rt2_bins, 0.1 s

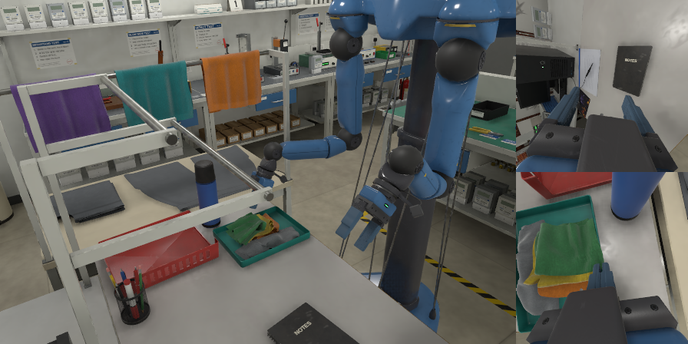R 458 -282 72, 47 1 -88, 1 -100 0, 4. L 500 299 288, 71 1 -71, -71 -1 -71, 80. Base. Camera 1033 823 834, -43 -78 -45, -86 50 -5

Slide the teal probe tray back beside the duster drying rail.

0 120 129 128 128 128 128 214 128 128 128 128 128 128 38 128 128 128
